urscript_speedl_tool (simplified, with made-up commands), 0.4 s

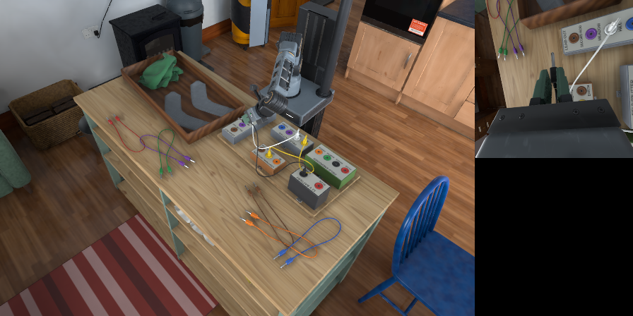R 53 939 1068, -53 76 37, 72 19 66, 13. Base. Camera 1171, 1 74 67, 100 -1 0

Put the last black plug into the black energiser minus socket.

speedl(in_tool([0.024, 0.074, -0.226, -0.07, -0.37, 0.46]), a=5)
rq_move(255)
set_base([0.000, 0.000, 0.000])
